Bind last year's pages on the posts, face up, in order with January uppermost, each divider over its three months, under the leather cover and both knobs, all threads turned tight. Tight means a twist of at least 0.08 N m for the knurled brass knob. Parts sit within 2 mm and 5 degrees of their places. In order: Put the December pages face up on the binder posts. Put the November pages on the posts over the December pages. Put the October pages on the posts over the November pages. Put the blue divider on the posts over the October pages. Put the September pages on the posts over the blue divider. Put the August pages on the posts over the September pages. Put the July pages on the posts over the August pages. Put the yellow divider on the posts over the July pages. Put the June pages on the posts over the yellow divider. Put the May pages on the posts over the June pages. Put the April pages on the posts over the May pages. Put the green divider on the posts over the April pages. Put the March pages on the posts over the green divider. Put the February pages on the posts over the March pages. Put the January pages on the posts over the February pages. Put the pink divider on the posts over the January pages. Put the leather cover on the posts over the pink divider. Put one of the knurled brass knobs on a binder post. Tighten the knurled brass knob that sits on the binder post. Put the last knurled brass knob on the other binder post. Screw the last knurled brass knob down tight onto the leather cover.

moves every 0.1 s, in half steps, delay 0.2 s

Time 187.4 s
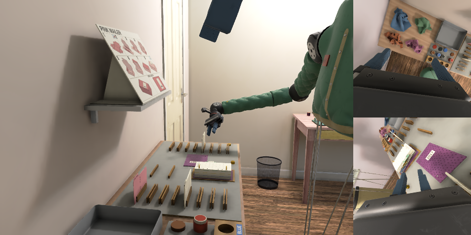C511 R549604641474551418431550553030e686550674 L505493321464593502506500600110e651446307

R492502560525476516500
R492504560525474516500
R493506562525474516500
R492506560524476518500
R492506560524476518500
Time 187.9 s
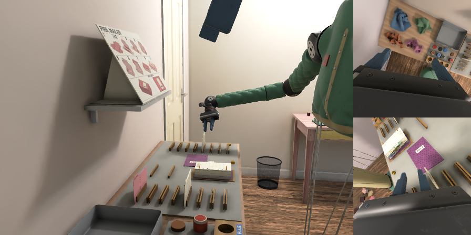C511 R547604657483566426414527544030e679543679 L505493321464593502506500600110e651446307

R492506560524476515500
R491510557524476515500
R492520551520480513500
R497536535516486509500
R498550520509492505500
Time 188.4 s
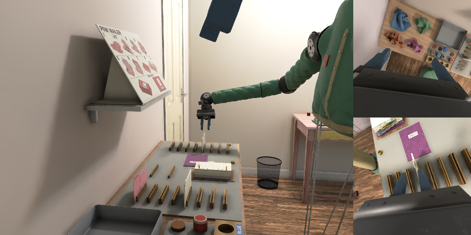C511 R544607672488578439404506527030e673540681 L505493321464593502506500600110e651446307

R501554507
R501550503
R503536499502500501500
R503520499
R503506499
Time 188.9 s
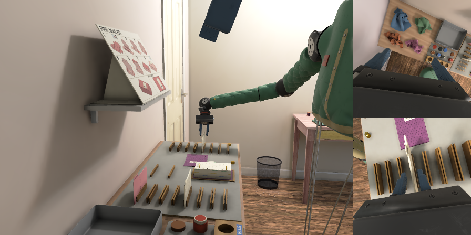C511 R543619678489582443402501520030e669545679 L505493321464593502506500600110e651446307

hold
hold
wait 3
R503496499
hold
hold
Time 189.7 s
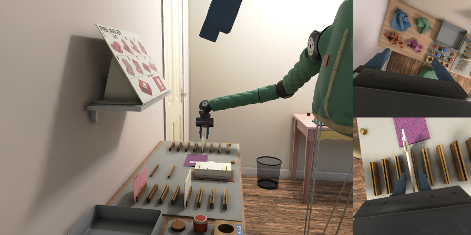C511 R543622678488582444402500520030e669546679 L505493321464593502506500600110e651446307

hold
R501498498500500500470
hold
hold
hold
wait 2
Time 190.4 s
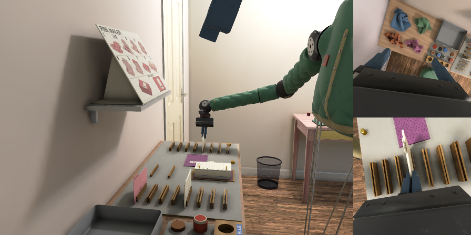C511 R543622677488582444402500520004e669546679 L505493321464593502506500600110e651446307

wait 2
R503488499
R503476499
R504460497498500499500e501492503
R505450491494502499500
R505450478487508495500
R506462460480512491500
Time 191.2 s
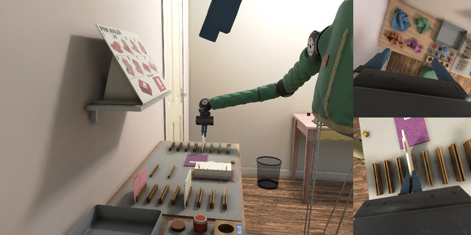C511 R543618677489582444402500520004e670544679 L505493322464593502506500600110e651446307

R507472447472516489500
R508480440468518487500
R508482440467520486500
R507482438467520486500
R507482438466518488500
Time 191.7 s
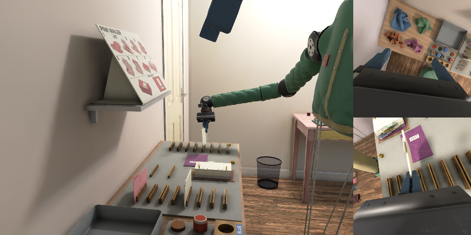C511 R544609667487571431406513530004e673545679 L505493321464593502506500600110e651446307

R507482438466518488500
R508482440467520486500
R508482440465520485500
R506484439467520486500
R505488437469520485500
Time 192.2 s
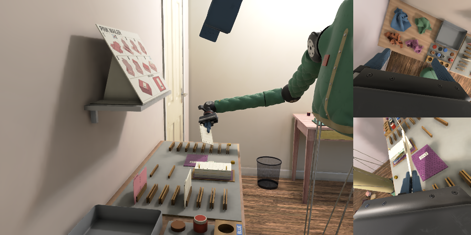C511 R545605651481549415415534539004e678553674 L505493321464593502506500600110e651446307

R506494432473522483500
R507500429475524479500
R508504427476526477500
R508506427479526477500
R507508426479526477500
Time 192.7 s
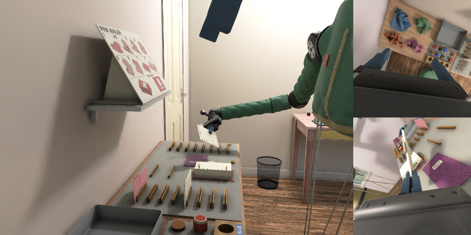C511 R546604633469530410430557543004e686561668 L505493321464593502506500600110e651446307

R506508428479524477500
R506510428479524477500
R507510429479524477500
R507510429479526477500
R508510427479526477500
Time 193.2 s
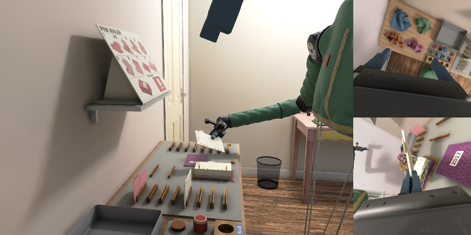C511 R547606614454521413454578543004e695566661 L505493321464593502506500600110e651446307

R507508429479526477500
R507510430478524478500
R507510430478524478500
R508512431479524477500
R509516439480522478500
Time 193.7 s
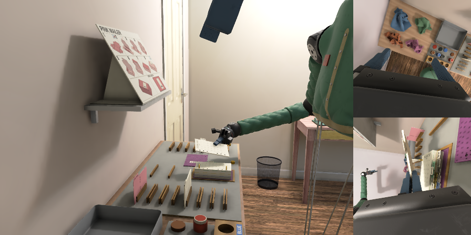C511 R548609595439515422481592533004e702570655 L505493321464593502506500600110e650446307

R507522447483520481500
R505524466491514488500
R503524481494508494500
R503518495
R503510499
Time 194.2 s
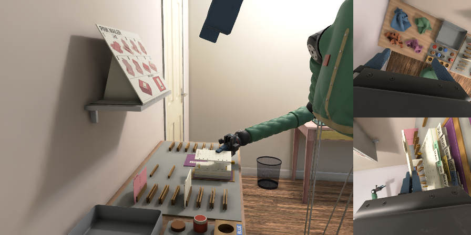C511 R549614580428515432502598520004e705573652 L505493321464593502506500600110e650446307

hold
hold
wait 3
R503498504
hold
hold
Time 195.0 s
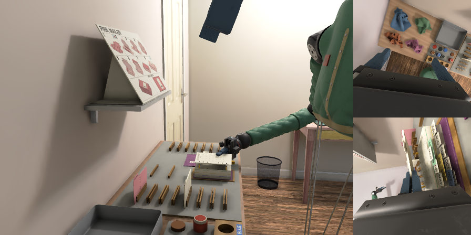C511 R549617579427515433503598519004e706575649 L505493321464593502506500600110e650446307

R501498503
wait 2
R502502501
R502504501
R502508501501500498500
R503512504
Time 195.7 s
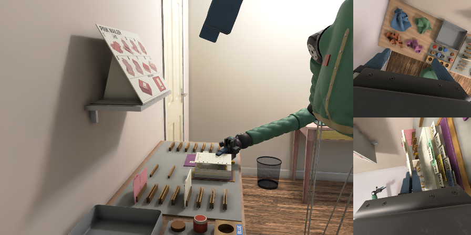C511 R549617579427515433503598519004e706575649 L505493321464593502506500600110e650446307

R503514504
R502514501
R502512501
R501508503e499512490
R503504504e498508492
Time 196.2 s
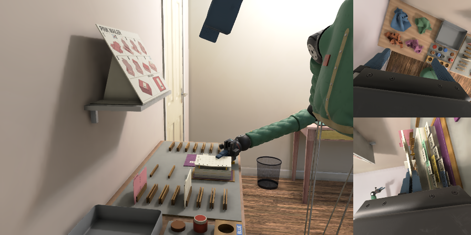C511 R549621579428516433504598519004e705577648 L505493321464593502506500600110e650446307

hold
R503498504500500500500
hold
R503498504500500500510
R503498504500500500509
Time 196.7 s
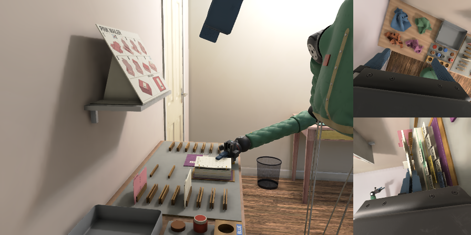C511 R549622579428516433504598519004e706578646 L505493321464593502506500600110e650446307

hold
hold
hold
R505498507
R510498519
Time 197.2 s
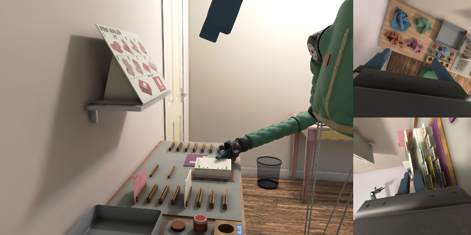C511 R549622579428516433504598519013e706578647 L505493321464593502506500600110e650446307

R516498534
R520498546
R523496554
R522494551
R517492539
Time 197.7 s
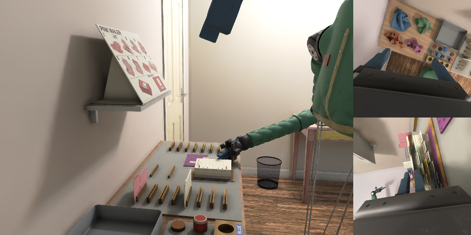C511 R552622587428516433504598519013e709576647 L505493321464593502506500600110e650446307

R511492526
R506492515
R503496506
hold
hold
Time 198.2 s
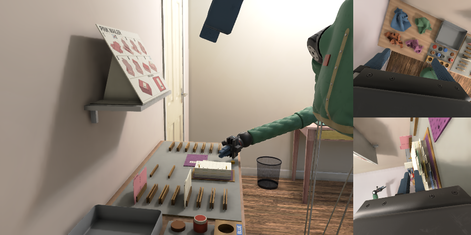C511 R555620594428516433504598519013e713573648 L505493321464593502506500600110e650447307

R501488498503496504500
R500480496506494506517
R494472483511488509500
R487472470517482511500
R479476459522476514500
R474486451525474516500
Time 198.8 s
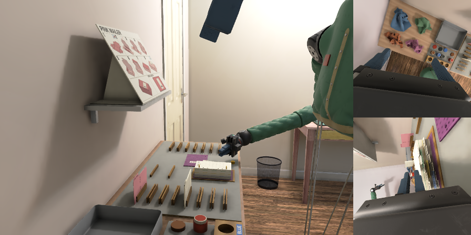C511 R554617592430517430500597523017e711571650 L505493321464593502506500600110e650446307

R472490448525474516500
R474490449524476515500
R475490450523476517500
R474490447524474518500
R474492447525474516500
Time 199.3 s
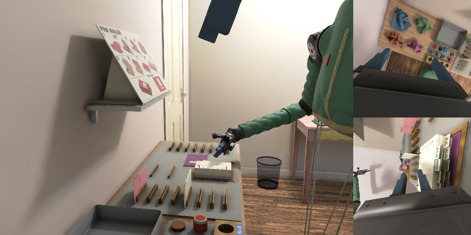C511 R547614580444524421480589541030e695569659 L505493321464593502506500600110e650446307

R474492449525474516500
R474492451524476515500
R474492451524476515500
R473490450525474516500e422516493
R474490449524474518500e421520486
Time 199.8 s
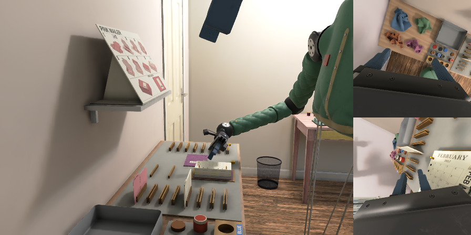C511 R540612566458535416457574552030e675569664 L505493321464593502506500600110e650446307

R474492449523474517500
R473492450524474515500
R472492452525476516500
R472492452525476516500
R472492452525474516500
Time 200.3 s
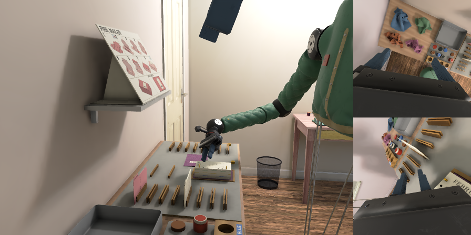C511 R532611552472548417435554554030e656572662 L505493321464593502506500600110e651446307

R470492451524474518500
R472492452523474517500
R473492450524474515500
R472490452525476516500
R472490452525476516500
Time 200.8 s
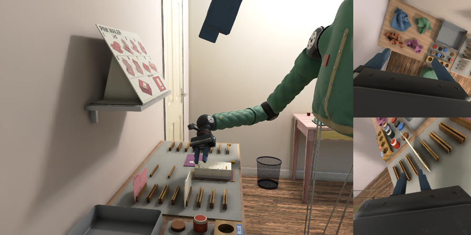C511 R523610539481563424417532546030e636576656 L505493321464593502506500600110e651446307

R471492454524476518500
R471494454523476517500
R473498458522476514500
R476506464520480513500
R484526475515486510500
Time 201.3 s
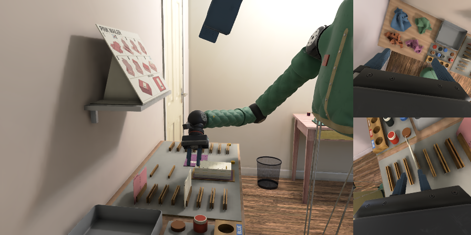C511 R515608527487576436405510531030e615577647 L505493321464593502506500600110e651446307

R492544486508492507500
R499552497503496502500
R502550501
R502536501
R502520501
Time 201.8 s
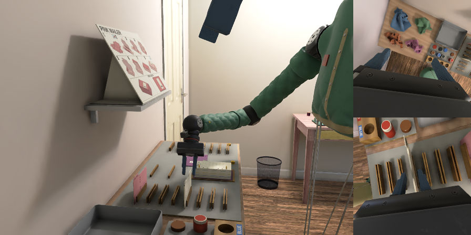C511 R511616521488582444402500520030e607579640 L505493321464593502506500600110e652445307

R502506501
hold
hold
hold
R503498502500500500470
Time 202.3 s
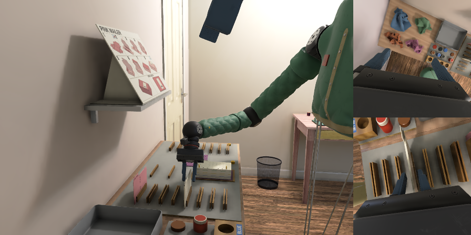C511 R510622520489582444402500520030e608580639 L505493321464593502506500600110e651446307

hold
hold
hold
hold
hold
hold
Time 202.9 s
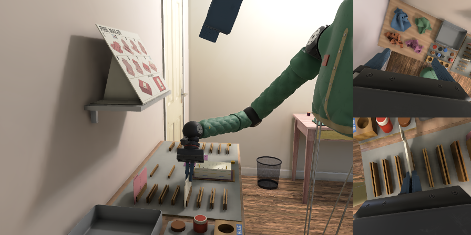C511 R511622521489582444402500520004e608580639 L505493321464593502506500600110e651446307

hold
R502488501
R502478501
R503462504498502499500
R502452508497504498500
R501450519490510494500
R501460528484514491500
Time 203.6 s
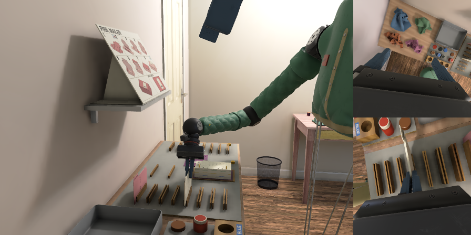C511 R511617521488582444402501521004e607579640 L505493321464593502506500600110e651446307

R502470538480520487500
R502478542476524485500
R500482546475526484500e545510514
R500484546475526484500
R501484544475526484500
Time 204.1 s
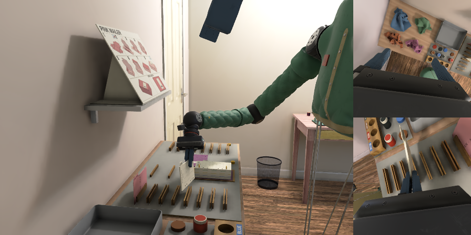C511 R511609529486573433408515536004e614578646 L505493321464593502506500600110e652445307

R500482546476528485500
R503484545476526485500
R508486543475526484500
R521494544475526484500
R531498543475526484500
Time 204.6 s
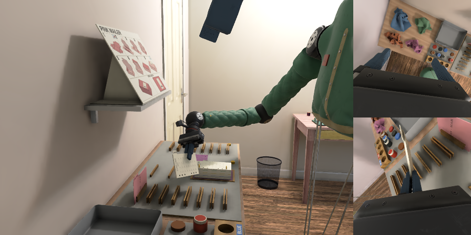C511 R511605540479560423422537550004e627578651 L505493321464593502506500600110e651446307

R538502539475526484500
R542504539475528484500
R543504538476526486500
R544506540475526484500
R543506538475526484500
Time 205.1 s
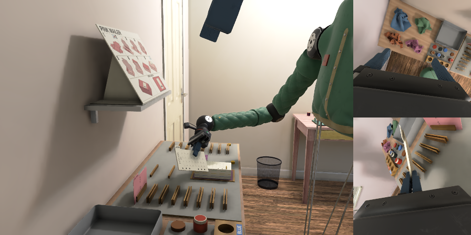C511 R519606550467546417443560556004e646578656 L505493321464593502506500600110e651446307

R542506539475526484500
R544506540476526485500
R544506540475526484500
R544506540475528484500
R541506541474526485500
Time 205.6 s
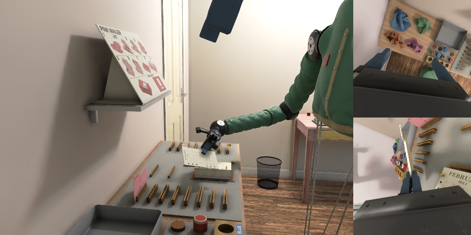C511 R530607560453533418465578552004e667576659 L505493321464593502506500600110e651446307

R543506542475526484500
R543506542476526485500
R543506542476526485500e581504474
R541510541475526484500e581510465
R538514539476524485500e572510465
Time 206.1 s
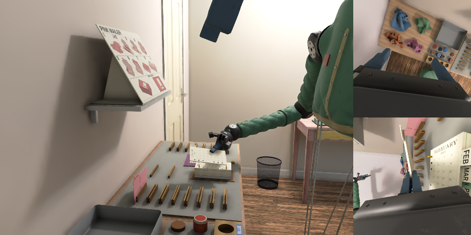C511 R541609571438523425488592538004e689574657 L505493321464593502506500600110e651446307

R530518533481520489500e557510467
R522524522488514493500e537516470
R512526511e519518474
R504518505498502499500e503512486
R501508503
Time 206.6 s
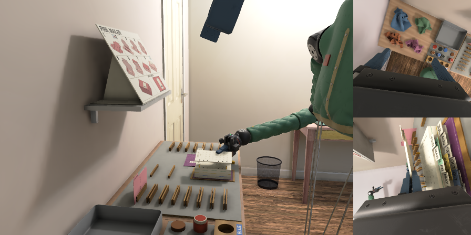C511 R549615578428518433503597523004e707576648 L505493321464593502506500600110e650446307

hold
hold
hold
R503500502
R502504501498500499500
R499508502
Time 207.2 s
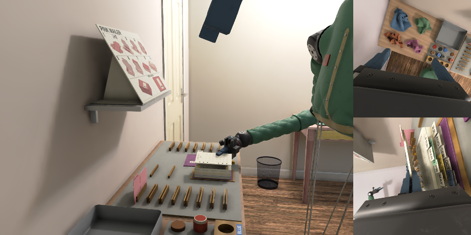C511 R549617579428518434504597523004e708578646 L505493321464593502506500600110e650446307

R499510502497500501500
R501514503497500501500
R503516502
R503512502
R502508501
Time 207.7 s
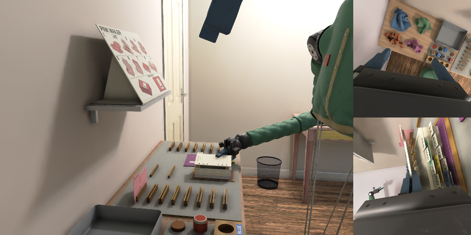C511 R549619579428517433504598521004e708580643 L505493321464593502506500600110e650446307

hold
hold
hold
R503498504500500500510
R503498504500500500509
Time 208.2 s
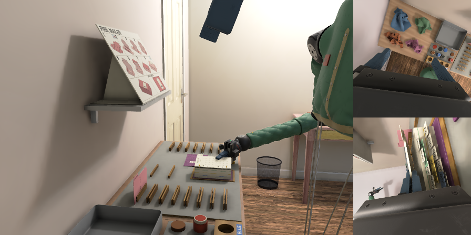C511 R549621579428517433504598521004e708581642 L505493321464593502506500600110e650446307

hold
R503498502
R503498502
R506498510
R509498521
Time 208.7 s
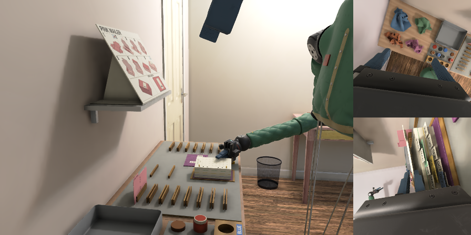C511 R549621579428518433504598521013e708581642 L505493321464593502506500600110e650446307

R515498536
R519498547
R524496552
R522494551
R518490542
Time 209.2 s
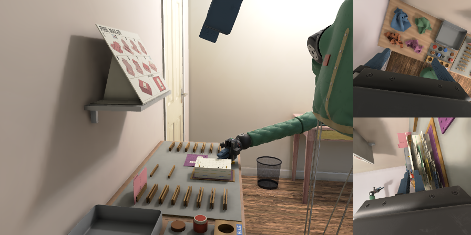C511 R552621586428518433504598521013e711579642 L505493321464593502506500600110e650446307

R512490527
R506492515
hold
hold
hold
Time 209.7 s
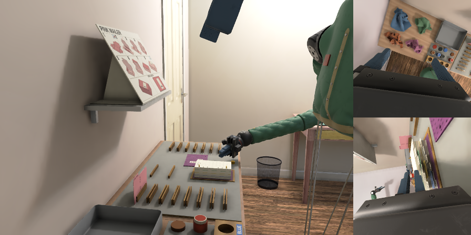C511 R555620594428518433504598521013e715576643 L505493321464593502506500600110e650446307

R500490500
R496480495503498502517
R483472486509492505500
R465472476513486510500
R450478466518480512500
R444486457524476515500
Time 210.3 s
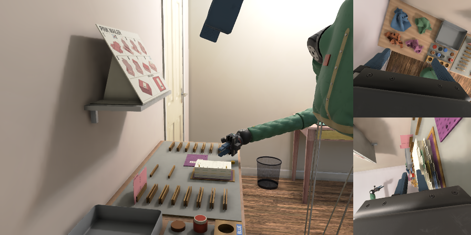C511 R553617592429519432502597524030e713575646 L505493321464593502506500600110e650446307

R439490453525474516500
R439490453524472518500e398516519
R440490455524472518500e396518514
R440490455525474516500e396514511
R440492455525474516500
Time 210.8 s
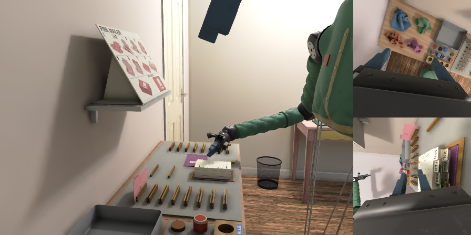C511 R538613581442524423483590541030e691577654 L504493321464593502506500600110e650446307

R442492456524474515500
R440492455524474515500
R437490456525474516500
R439492457525474516500
R441492458524474518500
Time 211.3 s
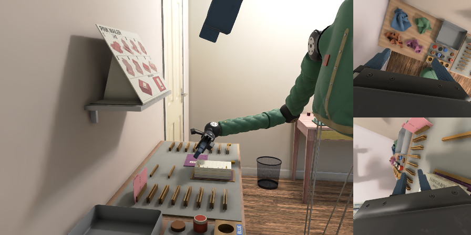C511 R522612570457535417460575553030e665580655 L505493321464593502506500600110e651446307

R441492458524474518500
R441492458524474515500
R438492459525474516500
R439492457525476516500
R440492460525476516500
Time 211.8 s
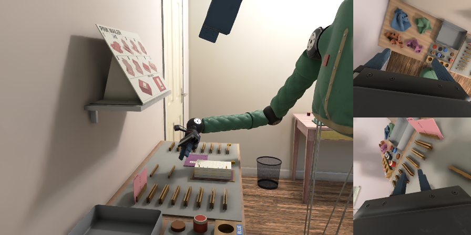C511 R505610558470548418437555555030e638581651 L505493321464593502506500600110e651446307

R438492459524474518500
R440492460523474517500
R440492460524474515500
R435490460525474516500
R435490460525474516500
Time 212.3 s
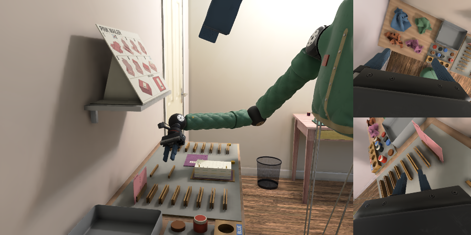C511 R488609547481562424418533548030e613580643 L505493321464593502506500600110e651446307

R437492461524476518500
R437492461524476518500
R442498464524476515500
R447504468522478514500e426482440
R464526478515486510500
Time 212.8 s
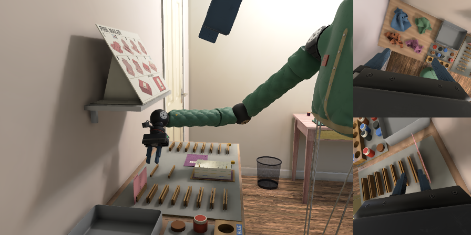C511 R471608536487575436406511532030e590574632 L505493321464593502506500600110e652445307

R480544487508492507500
R492554498504496505500
R499550502
R503536502500500500500
R503518502
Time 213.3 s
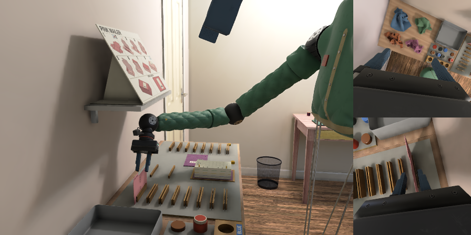C511 R462616531488582444402500521030e580573623 L505493321464593502506500600110e652445308

R502506501
hold
hold
hold
R502498501500500500470
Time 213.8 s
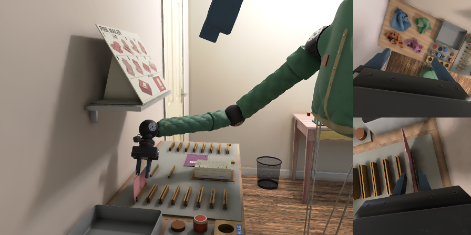C511 R462622531489582444402500520030e580574622 L505493321464593502506500600110e652445307

hold
hold
R503496504
hold
hold
hold
